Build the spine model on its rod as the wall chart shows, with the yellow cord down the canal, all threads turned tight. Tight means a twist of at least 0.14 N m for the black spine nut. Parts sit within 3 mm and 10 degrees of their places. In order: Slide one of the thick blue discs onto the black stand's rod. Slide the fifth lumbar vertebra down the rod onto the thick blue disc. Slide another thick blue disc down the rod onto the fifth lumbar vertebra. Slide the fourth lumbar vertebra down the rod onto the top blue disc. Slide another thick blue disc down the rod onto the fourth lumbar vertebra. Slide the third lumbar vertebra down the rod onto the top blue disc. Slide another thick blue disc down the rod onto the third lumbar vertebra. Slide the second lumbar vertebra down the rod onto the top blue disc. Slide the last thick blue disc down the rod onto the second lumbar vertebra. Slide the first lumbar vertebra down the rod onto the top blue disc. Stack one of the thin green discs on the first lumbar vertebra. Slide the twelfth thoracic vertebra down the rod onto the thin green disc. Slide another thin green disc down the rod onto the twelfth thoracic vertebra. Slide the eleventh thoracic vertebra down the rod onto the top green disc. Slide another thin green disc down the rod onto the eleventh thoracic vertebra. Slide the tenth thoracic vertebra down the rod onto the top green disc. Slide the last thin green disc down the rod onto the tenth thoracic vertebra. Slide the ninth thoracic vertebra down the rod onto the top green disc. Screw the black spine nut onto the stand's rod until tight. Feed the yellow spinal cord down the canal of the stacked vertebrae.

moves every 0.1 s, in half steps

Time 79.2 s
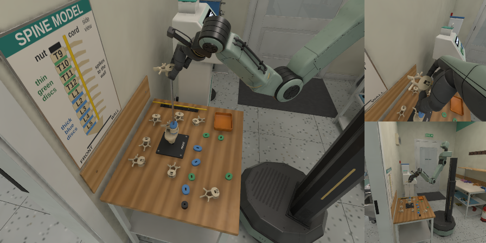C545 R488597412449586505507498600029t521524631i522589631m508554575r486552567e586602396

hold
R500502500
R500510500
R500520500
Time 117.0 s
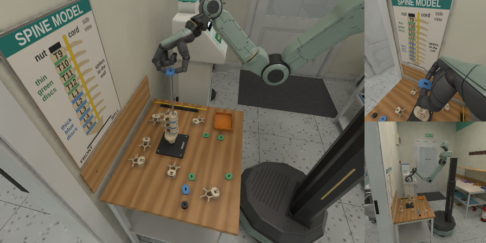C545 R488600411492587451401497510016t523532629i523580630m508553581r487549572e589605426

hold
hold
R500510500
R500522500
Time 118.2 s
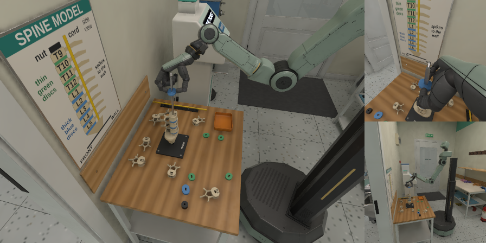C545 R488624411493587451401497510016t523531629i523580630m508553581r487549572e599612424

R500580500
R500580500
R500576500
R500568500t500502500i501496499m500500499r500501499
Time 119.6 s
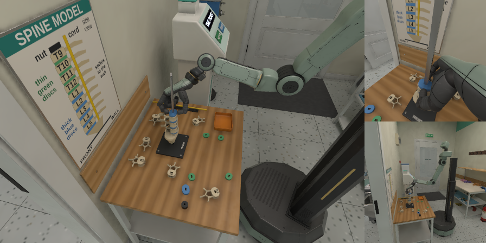C545 R487651411492587451401497511020t523528629i523583631m508553581r487549573e606615422

R500498503t499500500i500501500m500499504r500499504
R501490521m500499506r500499505
R503480544t499500500i500502500m500500506r500499505
R499474568t500496500i500505500
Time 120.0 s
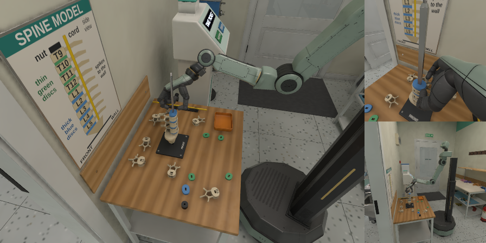C545 R488648418492587451401497511021t522528629i523584631m508552588r487548578e605615424

R493474588499502499500t499492503i498508503m500500502r500500502
R480480597t498492504i498508504
R470486598500504500500m500500501
R466490594t499498502
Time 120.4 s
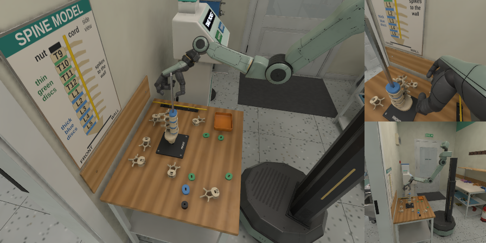C545 R483644439491586450401497513034t520520633i521593635m508552589r487548579e598609433

R467492587501504501500
R475492569501504501500
R483496546503504500500
R491498522
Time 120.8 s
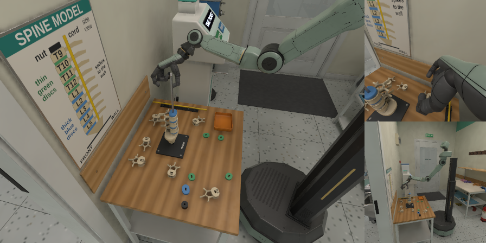C545 R477643453490587451401497515034t520520633i521593635m508553590r487548579e591602442

hold
hold
hold
hold
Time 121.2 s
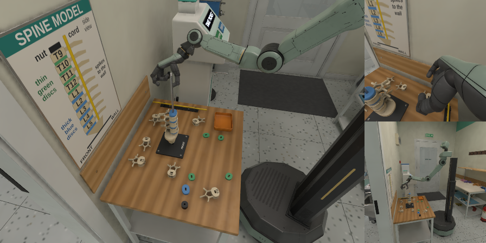C545 R477643453490587452401497515034t520520633i521593635m508553590r487548579e590601442

R500506500
R500516500e500516500
R500526500e500530500
R500536500e500538500
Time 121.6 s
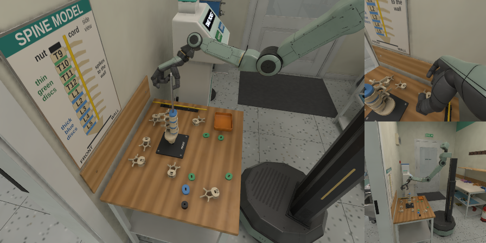C545 R477647453490587452401497515034t520520633i521593635m508553590r487548579e590605442

R500544500e500538500
R500550500e500538500
R500542500e500538500
R500538500e500538500
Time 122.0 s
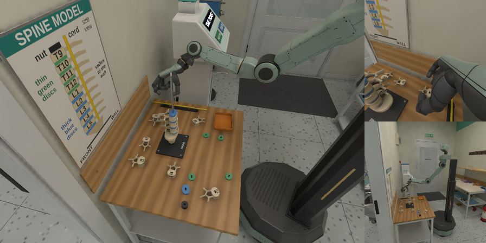C545 R477657453490587452401497515034t520520633i521593635m508553590r487548579e590613442

R500538500e500538500
R500536500e500538500
R500538500e500538500
R500538500e500538500
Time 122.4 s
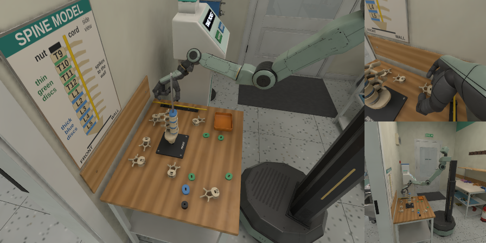C545 R477666453490587452401497515034t520520633i521593635m508553590r487548579e590622442

R500536500e500538500
R500536500e500538500
R500536500e500538500
R500538500e500538500
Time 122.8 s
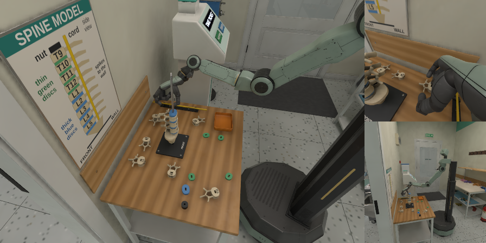C545 R477675453490587452401497515034t520520633i521593635m508553590r487548579e590630442

R500538500e500538500
R500538500e500538500
R500536500e500538500
R500536500e500538500
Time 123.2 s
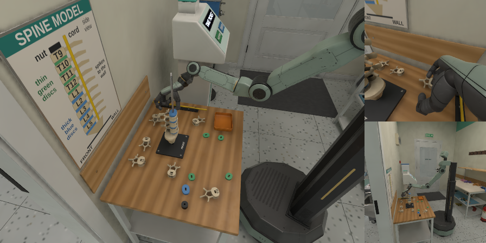C545 R477683453490587452401497515034t520520633i521593635m508553590r487548579e590639442

R500538500e500538500
R500538500e500538500
R500534500e500538500
R500528500e500538500
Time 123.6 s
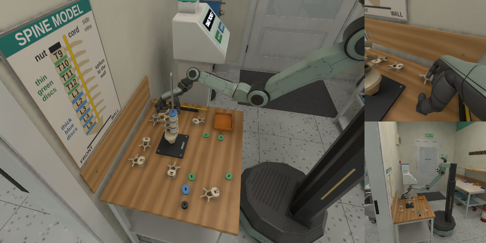C545 R477691453490587452401497515034t520520633i521593635m508553590r487548579e590647442

R500518500e500530500
hold
hold
hold
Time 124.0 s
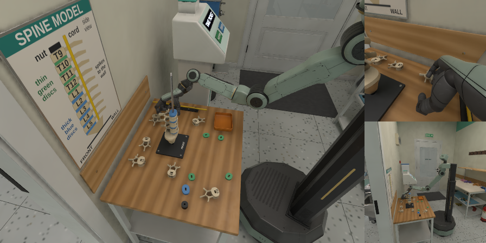C545 R477692453490587452401497515034t520520633i521593635m508553590r487548579e590651442

hold
hold
B504500500
B514500500
B525500500
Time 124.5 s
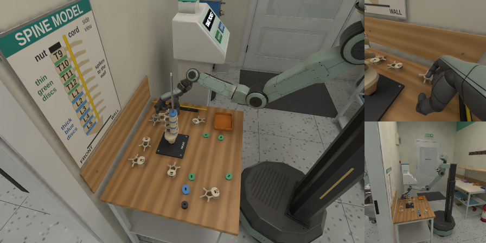C545 R476692454490587452401497515034t520520633i521593635m508553590r487548579e588651444

R497506503499500499500 B529500500
R497506503 B522500500
B510500500
hold
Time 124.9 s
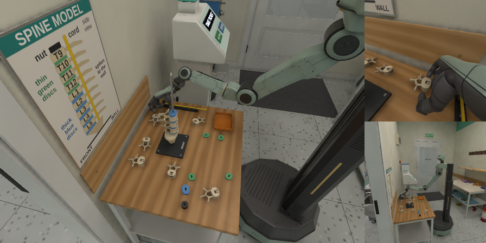C545 R467694460491587451401498515034t520520633i521593635m508553590r487548579e580651449

hold
hold
hold
hold
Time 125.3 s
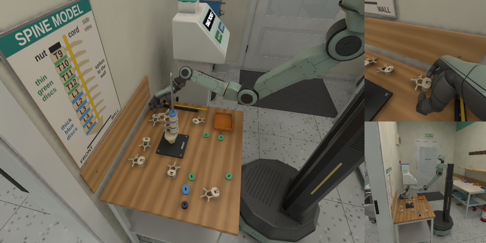C545 R468693460490587451401497515034t520520633i521593635m508553590r487548579e581651449

hold
hold
hold
hold
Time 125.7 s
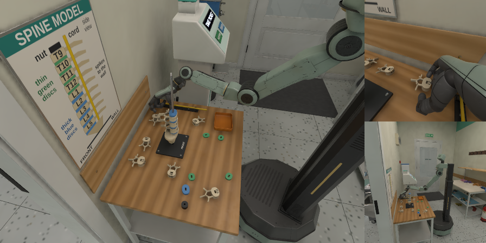C545 R468693460490587451401497515034t520520633i521593635m508553590r487548579e581651449

R483508502
R466518505500498500500
R462530506
R467540506501498501500
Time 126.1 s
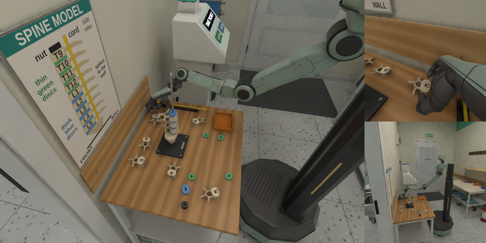C545 R462697461491587451401498514034t520520633i521593635m508553590r487548579e575645451

R482538504
R496530501t501502496i501498497
R501520499t502506495i502494495
R500508500t502509496i502492496
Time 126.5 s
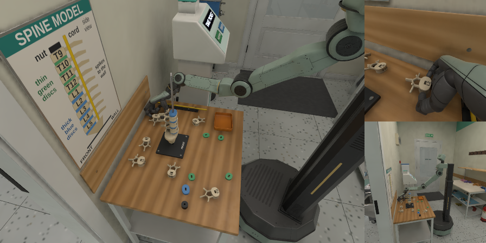C545 R460704461491587451401497513030t521522630i522590632m508553590r487548579e572642453

R500504500t501509498i501496498
Rt499497503i500499500
Rt499499502i500497499m500500499r500500499
Rt499502501i500493498m500499496r500500496
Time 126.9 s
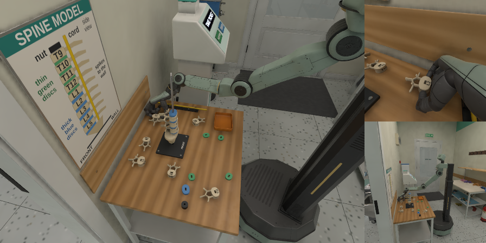C545 R460704461491587452401497513028t521524631i522588630m508553589r487548579e572642452

Rt500506499i501493498
Rm500500496r500500496
Rt501507496i501494498m500500496r500500497
Rt501507496i501494499m500500496r500500497
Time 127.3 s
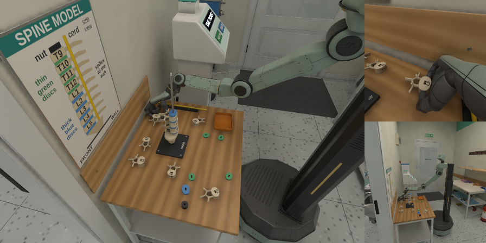C545 R460704461491587452401497513025t521524631i523586630m508552584r487548574e572642452

R500498500t502509496i501492499m500500496r500501497
R500488500m500500496r500501497
R503476500
R513466499m500500496r500501497
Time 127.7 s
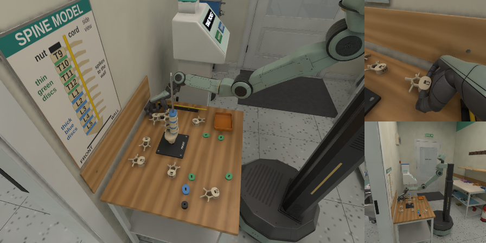C545 R460701461490587452401497513025t522525629i522586631m508552579r487549571e573643452

R524460496
R537454495
R547452494499502499500t500508497m500502499r500502498
R545448495499506499500
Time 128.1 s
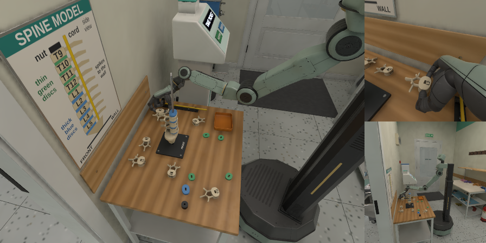C545 R468692460490587452401497515025t522525629i522586631m508553576r487550568e581651449

R537430501499512499500
R530414505499520499500
R518406510499526499500
R505404514499532499500
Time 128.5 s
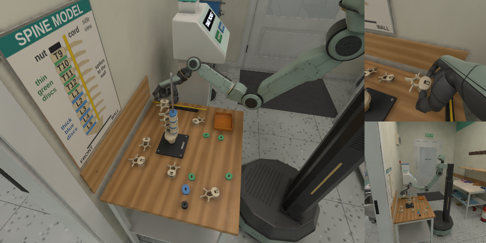C545 R474674461483587454405497530026t522525629i522586631m508554576r487552567e586656446

R495406515499534499500
R488410517499534499500
R486412517499536499500
R486416517500536500500
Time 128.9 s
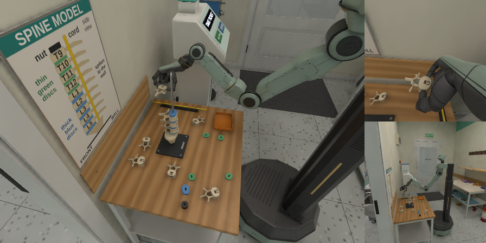C545 R472654465471587459416498555026t522525629i522586631m508554576r487552567e582653446

R484418518500536500500
R483418517500536500500
R483420517500536500500
R483422514500536500500
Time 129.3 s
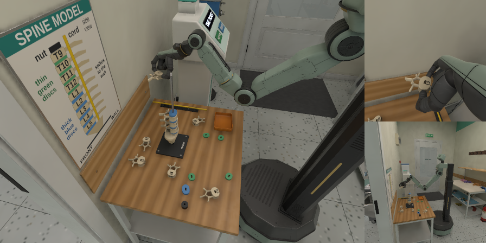C545 R468636470461586469435498576026t522525629i522586631m508554576r487552567e573647445

R484426515500536500500
R486432514501532499500
R487446510501524499500
R491462505500518500500
